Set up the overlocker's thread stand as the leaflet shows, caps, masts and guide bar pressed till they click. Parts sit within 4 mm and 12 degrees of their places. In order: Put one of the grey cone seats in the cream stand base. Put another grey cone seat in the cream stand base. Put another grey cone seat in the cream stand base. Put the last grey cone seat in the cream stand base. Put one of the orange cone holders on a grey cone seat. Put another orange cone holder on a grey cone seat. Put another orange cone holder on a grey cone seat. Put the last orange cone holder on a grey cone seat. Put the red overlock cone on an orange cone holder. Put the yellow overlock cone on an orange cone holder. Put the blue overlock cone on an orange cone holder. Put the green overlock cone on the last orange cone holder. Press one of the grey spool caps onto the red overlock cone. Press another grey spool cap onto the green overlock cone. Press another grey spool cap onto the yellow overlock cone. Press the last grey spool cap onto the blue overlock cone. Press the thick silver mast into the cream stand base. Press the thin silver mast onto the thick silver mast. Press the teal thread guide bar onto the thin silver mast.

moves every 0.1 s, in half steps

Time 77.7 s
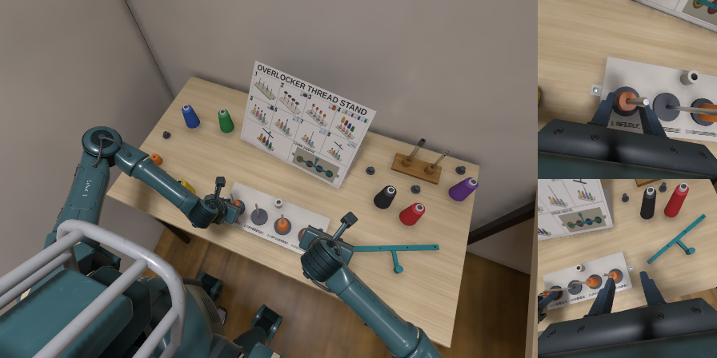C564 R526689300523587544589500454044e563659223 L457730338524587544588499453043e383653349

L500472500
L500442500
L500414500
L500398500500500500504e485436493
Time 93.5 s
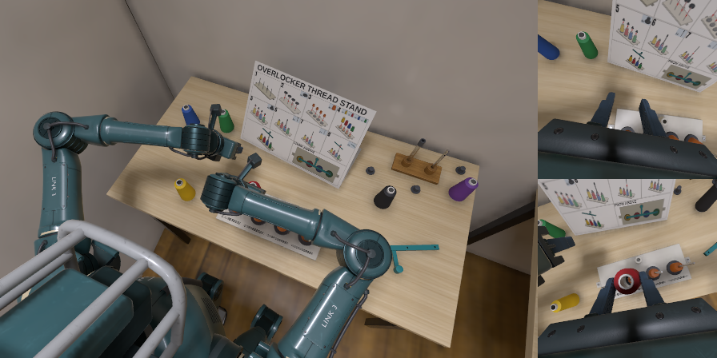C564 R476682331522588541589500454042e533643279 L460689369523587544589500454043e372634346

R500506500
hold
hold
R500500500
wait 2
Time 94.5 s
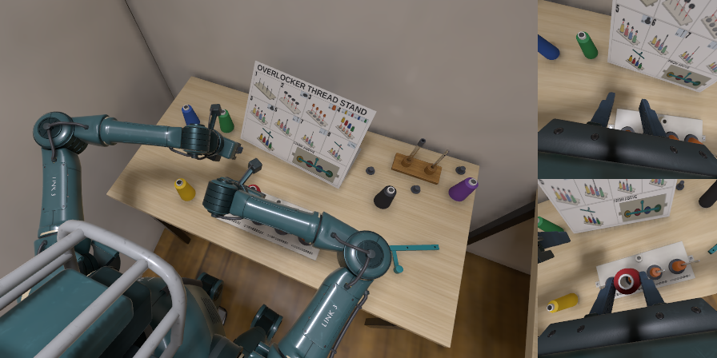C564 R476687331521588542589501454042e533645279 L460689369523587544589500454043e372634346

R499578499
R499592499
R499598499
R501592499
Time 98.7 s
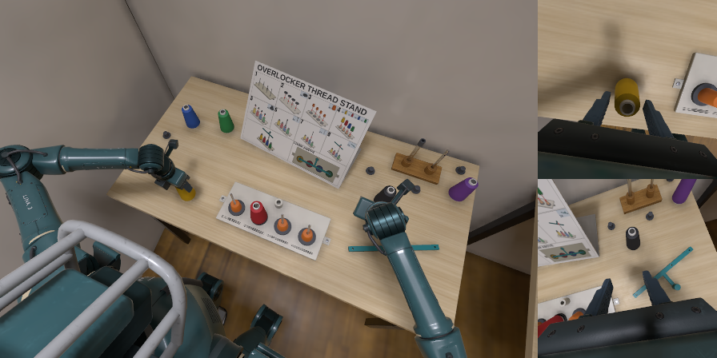C564 R557689318522588542588500453053e563651222 L412722353505599509588500453054e338648333

L500506500500500500460
L501500499500500500460
L500500500500500500490
L500500500500500500490
L500500500500500500490
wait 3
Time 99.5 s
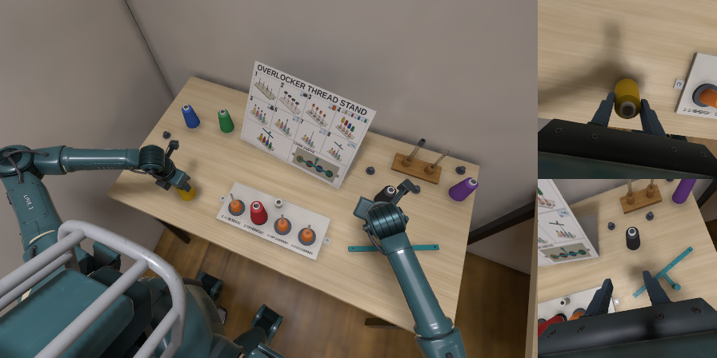C564 R557689318522588542588500453053e563651222 L412722353505599509589500453043e338649334

L501474499
L506444497
L520418495
L536408488
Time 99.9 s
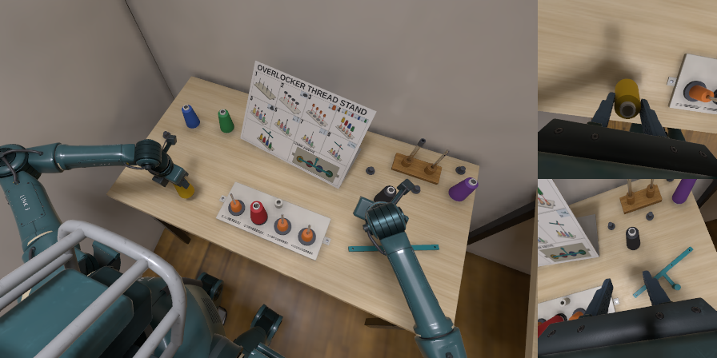C564 R557689318522588542588500453053e563651222 L414713352505599509589500454043e338646333

L557412482e545454524
L573422475
L584432473
L590442470
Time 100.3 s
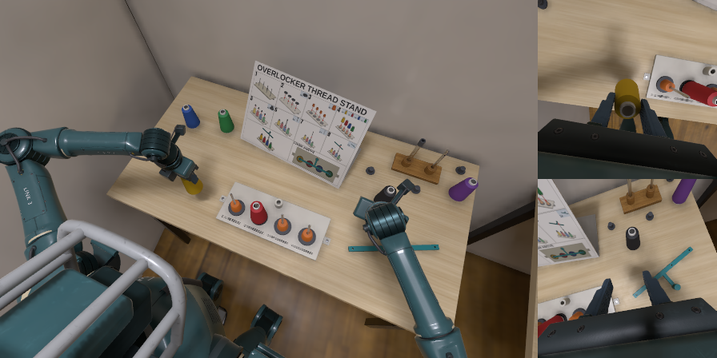C564 R557689318522588542588500453053e563651222 L425697348505599509588500453043e350637339

L593448470
L594450469
L593452470e593458511
L586460471e586462504
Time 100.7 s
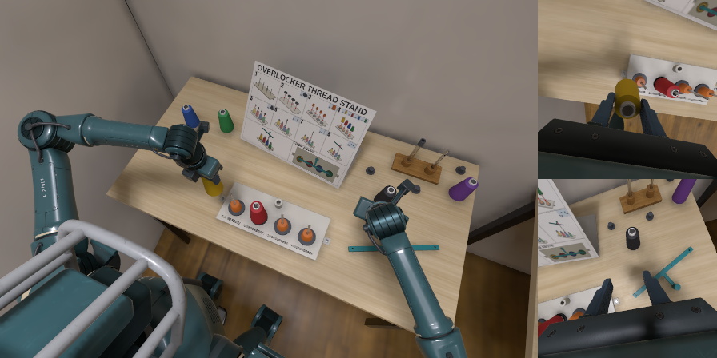C564 R557689318522588542588500453053e563651222 L447685341504599509588500453043e369629344

L566482479
L543502487
L520510495
L506508497
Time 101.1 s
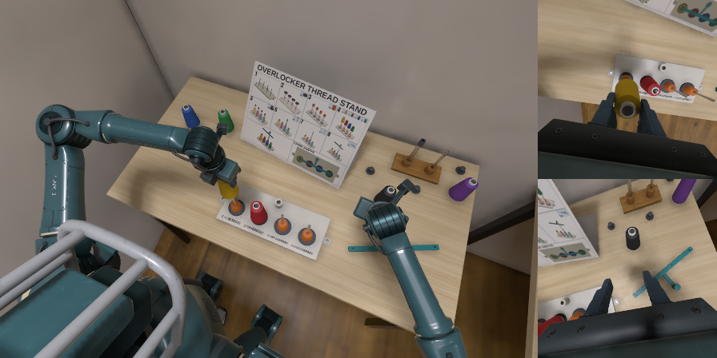C564 R557689318522588542588500453053e563651222 L457684338504599509589500453043e380626344

L500506500
L500504500
hold
hold
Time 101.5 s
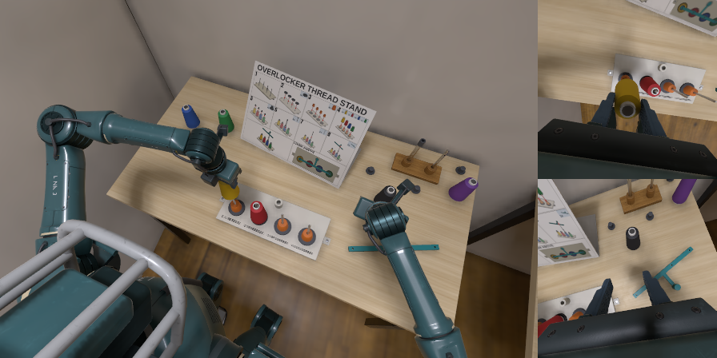C564 R557689318522588542588500453053e563651222 L457685338505599509589500453043e380626344

hold
L497502500
L496510501
L497530503
L499554501
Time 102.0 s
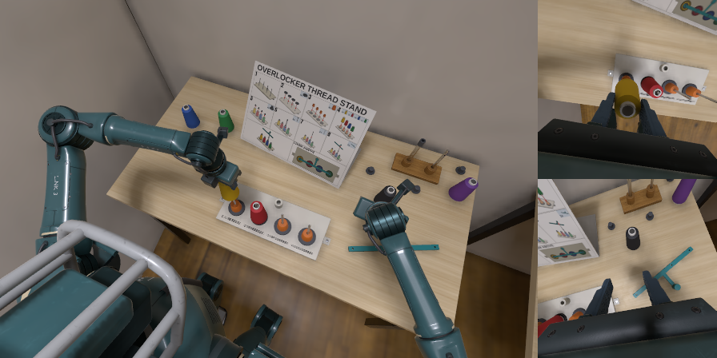C564 R557689318522588542588500453053e563651222 L457689338505599509589500454043e380628345

R500500500 L500578500
L500594500
L500598500
L500592500e514536509
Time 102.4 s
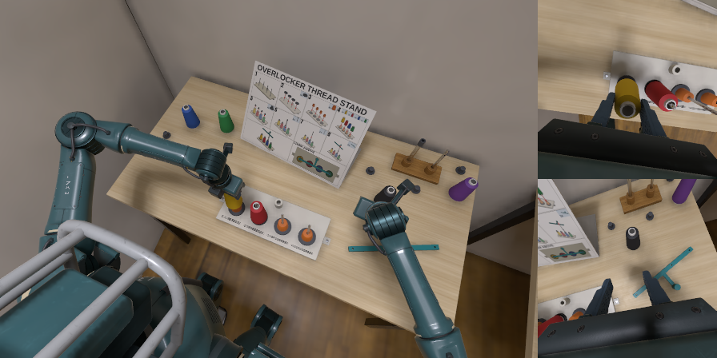C564 R557689318522588542588500453053e563651222 L457708338505600509589500453043e381636347

L499570499
L499550499
L500526500
L501512501500500500511
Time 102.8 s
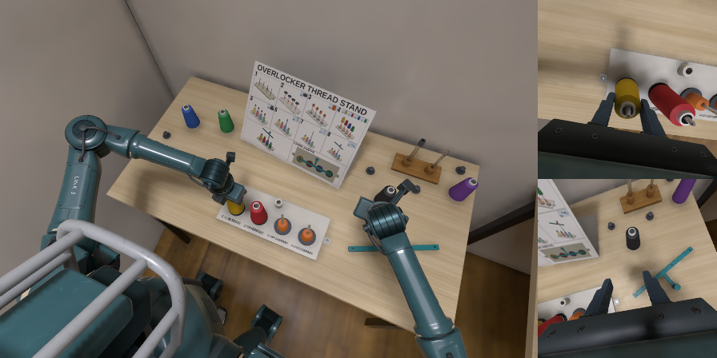C564 R557689318522588542588500453053e563651222 L457717338505599509588500453043e383641348

hold
hold
hold
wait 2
L500472500
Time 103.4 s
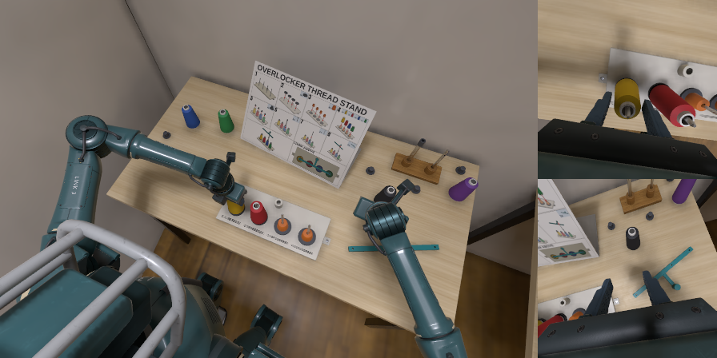C564 R557689318522588542588500453053e563651222 L457718338505599509588500453054e383641348

L500444506
L498436535504500499500
L497448569509500497504
L493470597510500496500
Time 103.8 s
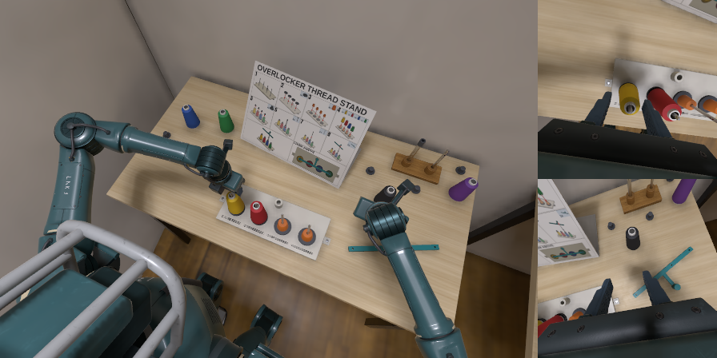C564 R557689318522588542588500453053e563650222 L457707345506599512588500453057e380637347

L488488610510498493500
L477498613510498493500
L466500612511500495500
L453500605511500495500e459506495
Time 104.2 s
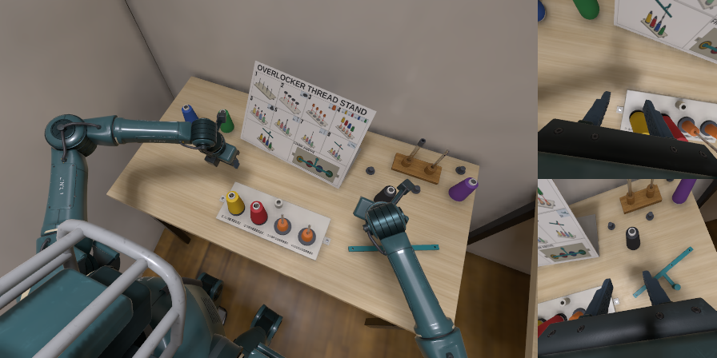C564 R557689318522588542588500453053e563650222 L453705365509598518589500454058e373639347

L445500602511500495500e454504492
L438498597511500495500
L434500593511500495500
L431500593511500495500
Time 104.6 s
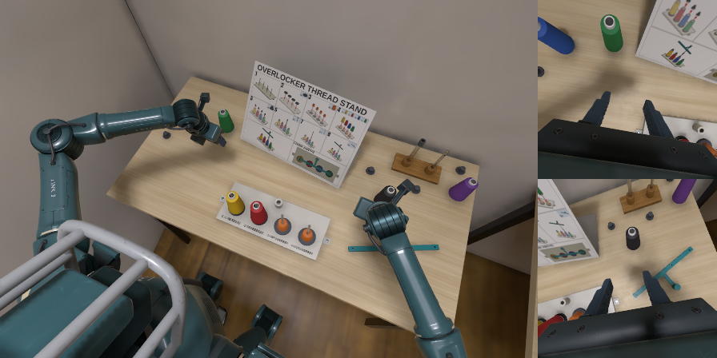C564 R557689318522588542588500453053e563651222 L440705388514596526589500454058e363641345

L431500593511500495500
L432498592511500495500
L432498592510500496500
L432498592510500496500
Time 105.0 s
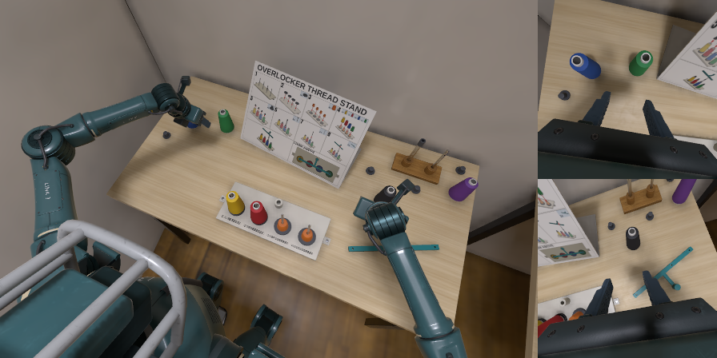C564 R557689318522588542588500453053e563651222 L426705408517593533589500454058e357644344

L432500592511500495500e489512497
L432502589511498495500e497510500
L438502580510498493500
L455514560507500496500
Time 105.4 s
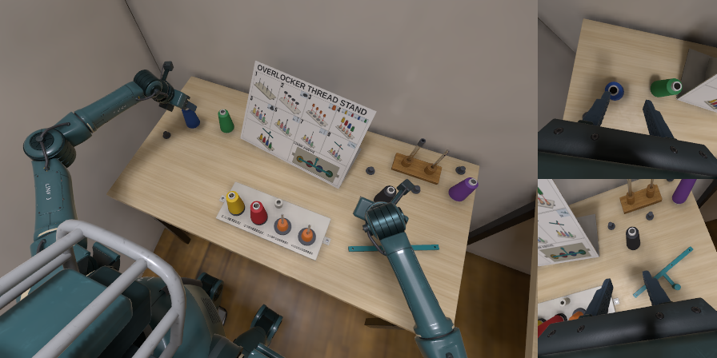C564 R557689318522588542588500453053e563651222 L412705426521589540589500454058e356647344

L471522539506500497500
L487522518
L497512506
L503504500
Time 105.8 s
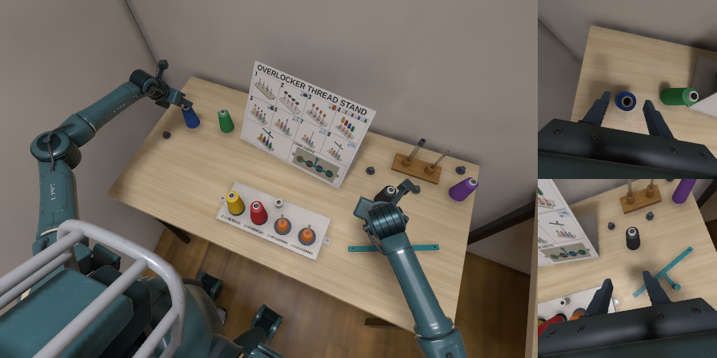C564 R557689318522588542588500453053e563651222 L408709431522588542589500454058e357650344

hold
L500502500
hold
hold
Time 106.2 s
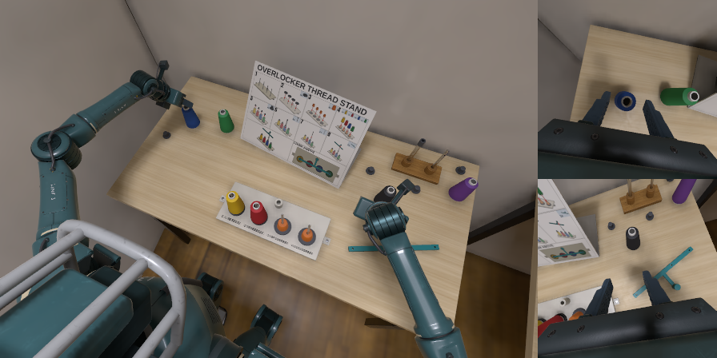C564 R557689318522588542588500453053e563651222 L408709431522588542589500454058e358650344

hold
L501518499
L503536497500502500500
L503548497
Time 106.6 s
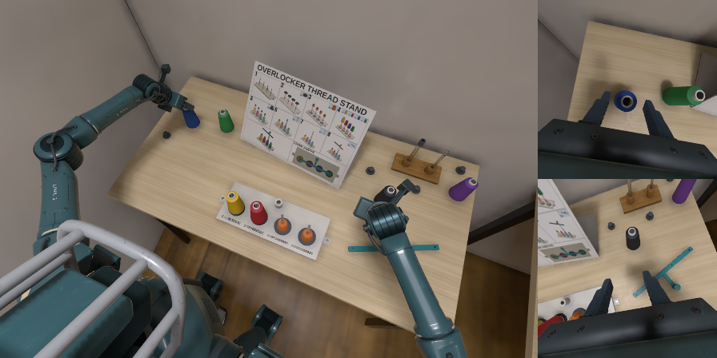C564 R557689318522588542588500453053e563651222 L408714431522588542589500454058e358652345

L501546499
L500538500
L500526500500500500460
L500514500500500500460
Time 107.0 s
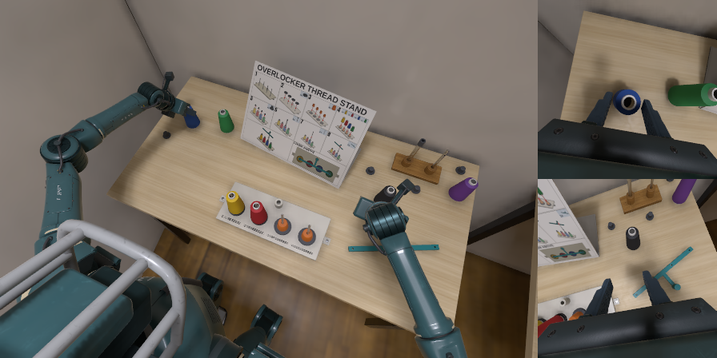C564 R557689318522588542588500453053e563651222 L409721431522588542589500453047e359655345

L500506500501500501460
L500502500501500501460
L500502500500500500490
L500502500500500500490
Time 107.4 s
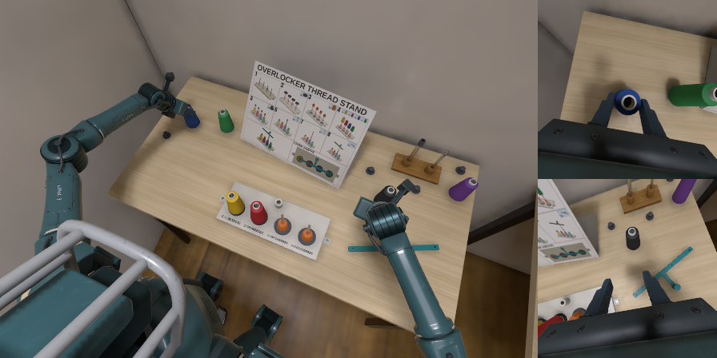C564 R557689318522588542588500453053e563651222 L409721431522588542588500453042e359655345

L500502500499500501490
hold
hold
L500502500500500500500
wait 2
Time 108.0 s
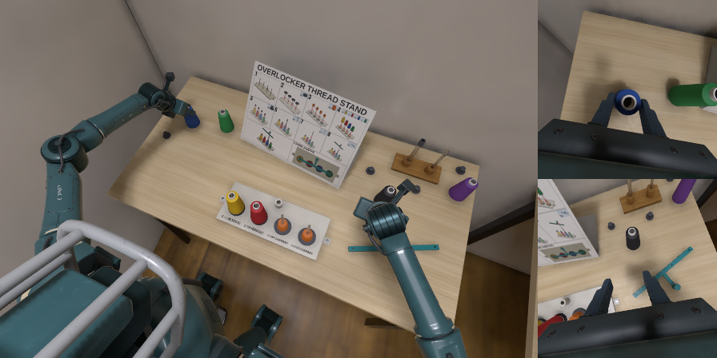C564 R557689318522588542588500453053e563651222 L409721431522588542588500453042e359655345

L504480493
L515458481
L537448457
L556458431
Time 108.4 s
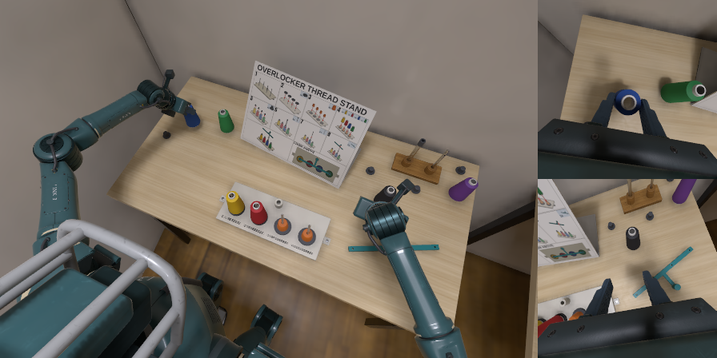C564 R557689318522588542588500453053e563651222 L412715427521588542589501453042e356651344

L566468418e485466493
L569470416499500499500
L569472416
L567472414
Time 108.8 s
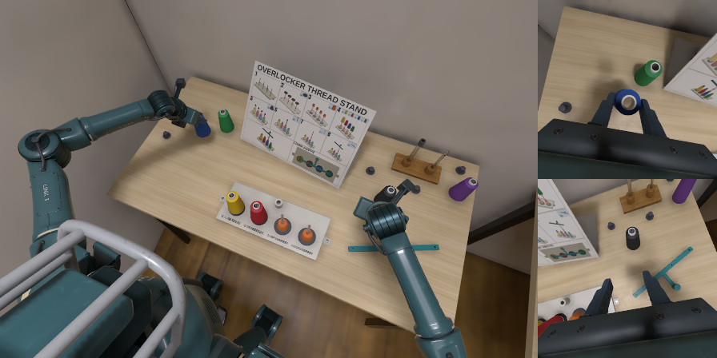C564 R557689318522588542588500453053e563651222 L426708409521588542589500454042e354646343

L569472416
L570470414
L569470416
L569472416e535472508
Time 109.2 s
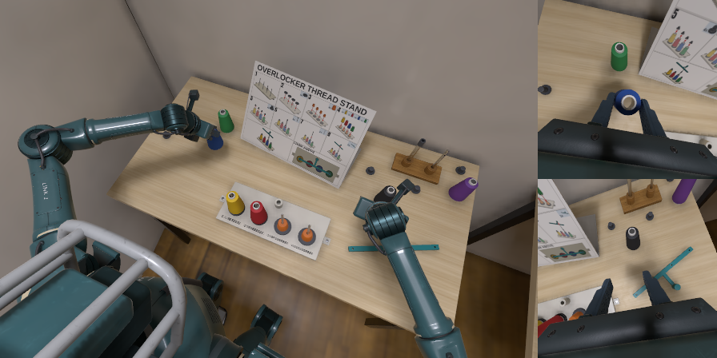C564 R557689318522588542588500453053e563651222 L440702391522588542589500454042e357642344

L569472416
L567472414
L567472414
L569472416
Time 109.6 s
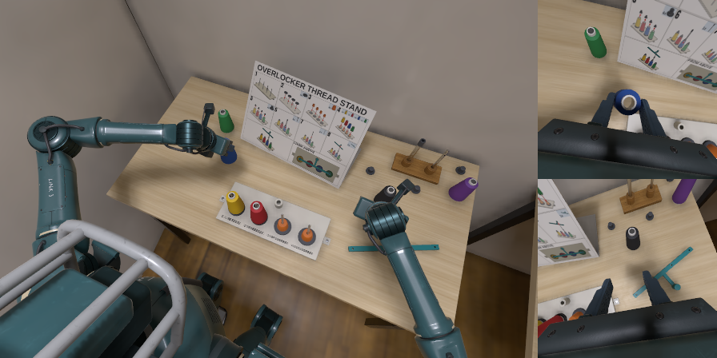C564 R557689318522588542588500453053e563651222 L452697376522588542589500454042e367637345

L569472416e568472505
L569472416e572468501
L567472417e576470496
L567472414e581474492
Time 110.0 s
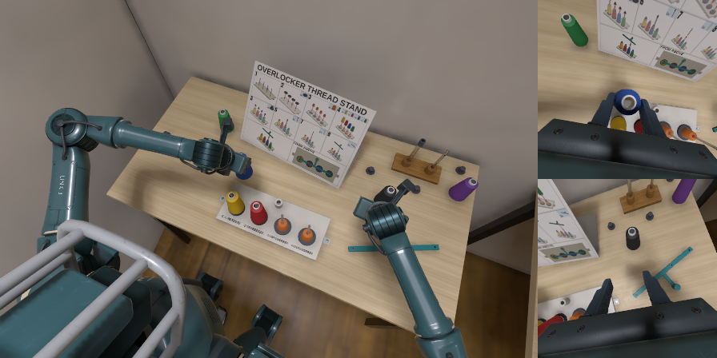C564 R557689318522588542588500453053e563651222 L468691356521588541589500454042e382631346

L567472414e584474487
L567472414
L567470417
L569472416
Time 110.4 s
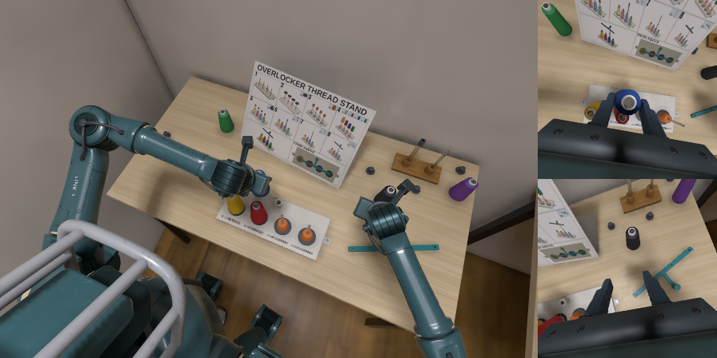C564 R557689318522588542588500453053e563651222 L482685338521589541589500453042e400626342

L567474417
L560480424500500497500
L545496443
L529512464
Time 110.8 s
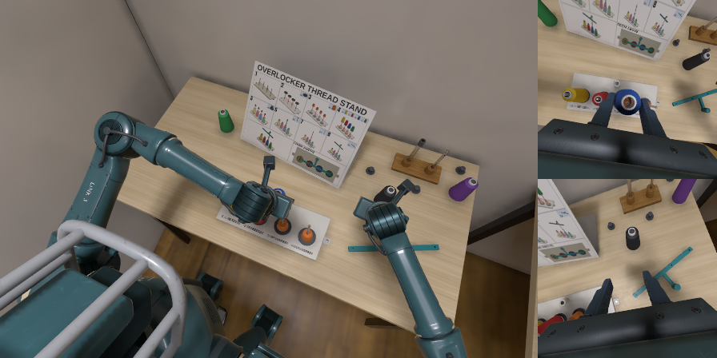C564 R557689318522588542588500453053e563651222 L494681323522588541589500454042e416623336

L513516485500500500500
L503512494
hold
L500502500
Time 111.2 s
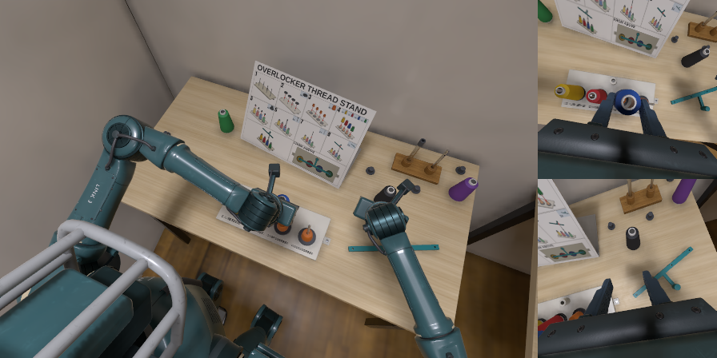C564 R557689318522588542589500453053e563651222 L496684321522588541589500454042e419624335

hold
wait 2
L500502500
L499510501
L499532501
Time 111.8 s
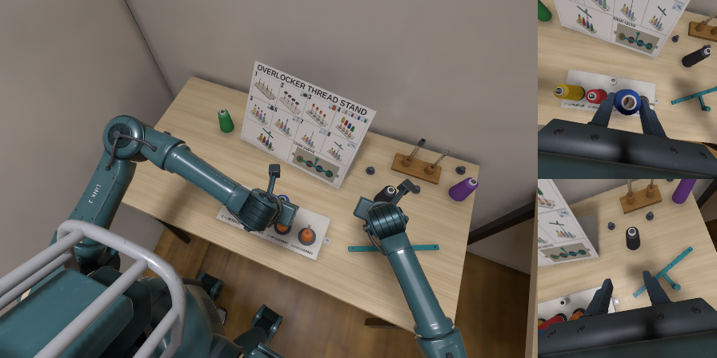C564 R557689318522588542588500453053e563651222 L496686321522588541589500454042e419625335

L500554500e508518503
L500576500
L500590500
L500598500
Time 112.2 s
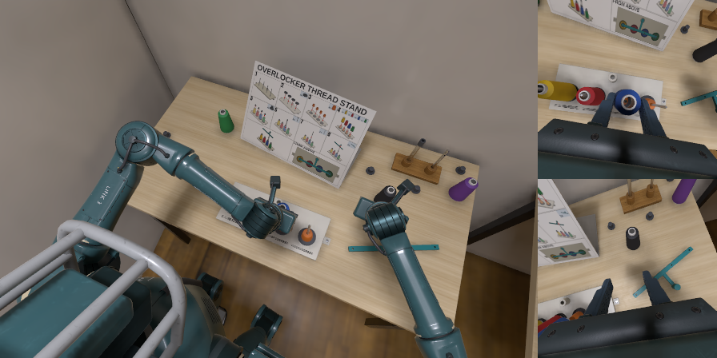C564 R557689318522588542588500453053e563651222 L496702321522588541589500454042e421631336

L500592500
L500572500
L500548500
L500526500
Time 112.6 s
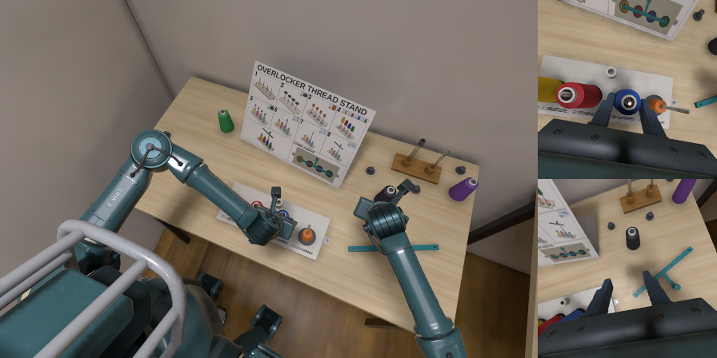C564 R557689318522588542588500453053e563651222 L496716321522588541589499454042e424640337

L500512500500500500511
hold
hold
hold
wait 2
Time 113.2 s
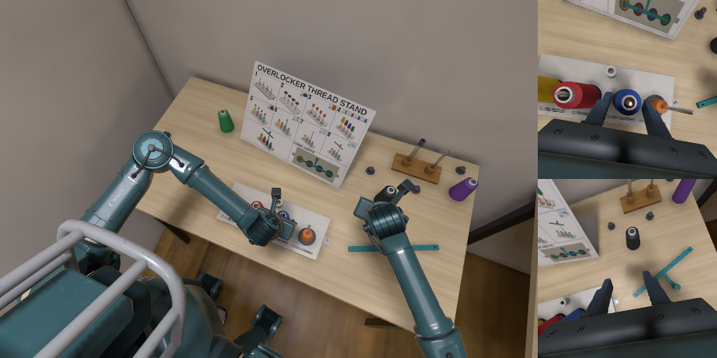C564 R557689318522588542588500453053e563651222 L496716321522588541589499454053e425641337

L500472500
L497444503
L487426524e467450506
L476426547499500501504e449454516
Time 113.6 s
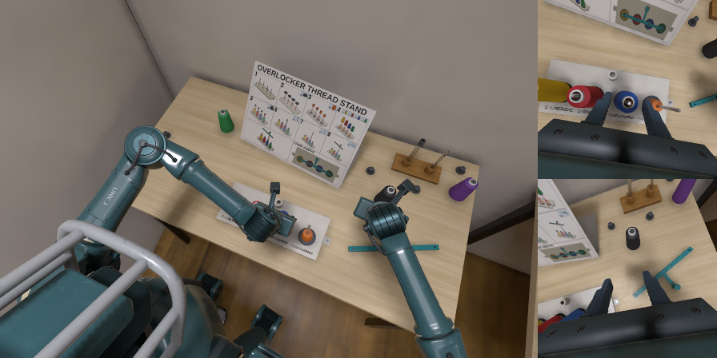C564 R557689318522588542588500453053e563651222 L495707322522588541589500454053e421635337

L463446574
L454474591
L449496600
L448502602
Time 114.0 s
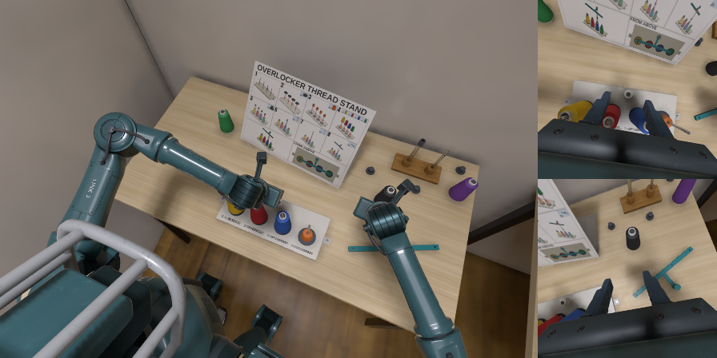C564 R557689318522588542589500453053e563651222 L486700340522589541589500454057e405632343

L448506599
L449506600e430506514
L448506602501500501500
L449504600
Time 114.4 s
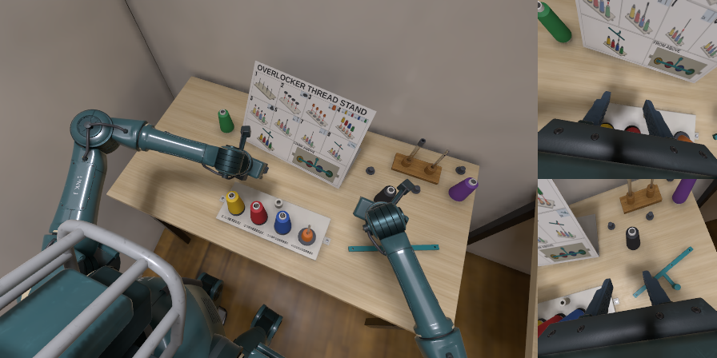C564 R557689318522588542589500453053e563651222 L475701361522589541588500453057e391634346

L448506602
L446506600
L446506600
L449504600
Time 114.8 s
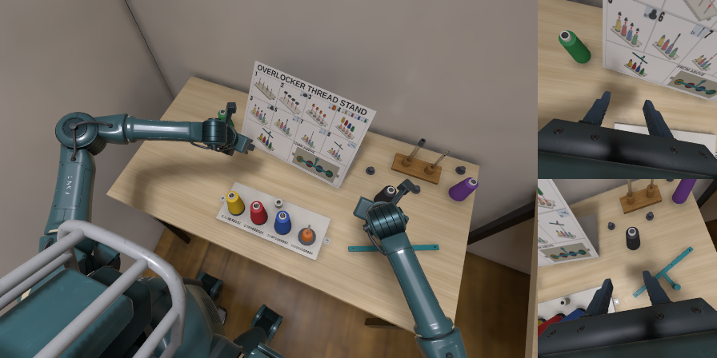C564 R557689318522588542589500453053e563651222 L464702382521589541588500453057e380638347

L449506600e473514501
L449504600e482512501
L448504602e487516501
L449506600e497520503
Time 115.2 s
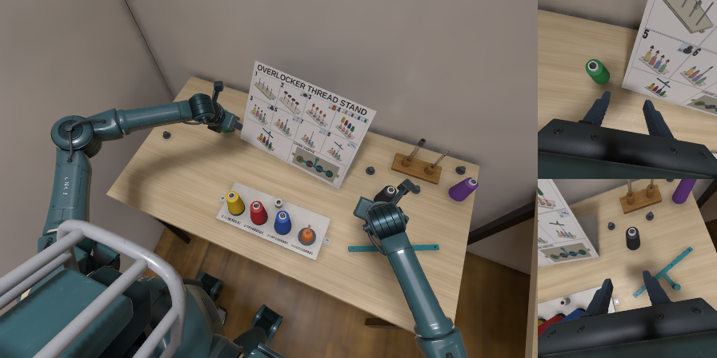C564 R557689318522588542588500453053e563651222 L454703403521589541589500453057e376641348

L451508596
L454508588
L466518566
L480526540
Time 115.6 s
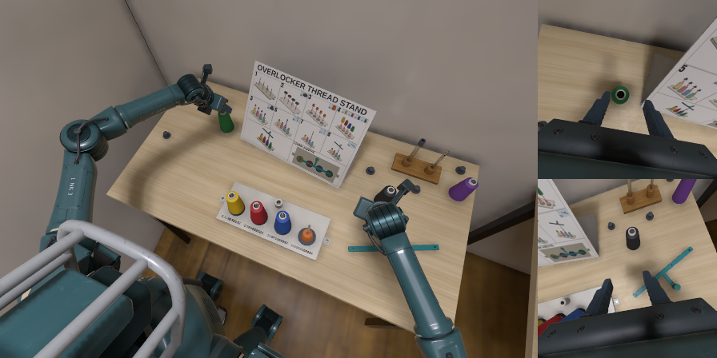C564 R557689318522588542588500453053e563651222 L444706421521589541589500454057e377646348

L492522518
L497512506
L500506500
hold
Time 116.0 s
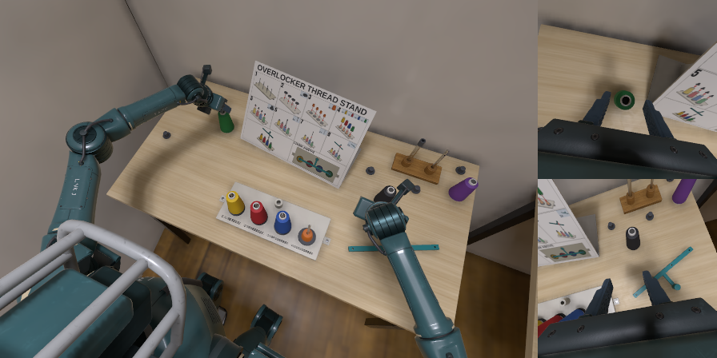C564 R557689318522588542588500453053e563651222 L443709424521588541589500454057e378648349

hold
hold
hold
L500518500
L501538501
